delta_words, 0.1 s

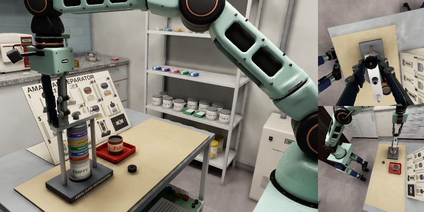R -261 250 596, 0 100 0, -87 0 49, 31. Base. Camera 502, 1 33 94, 100 -4 0

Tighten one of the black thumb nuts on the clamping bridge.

R left 1 away 1 cw 7 close 10 B500500500
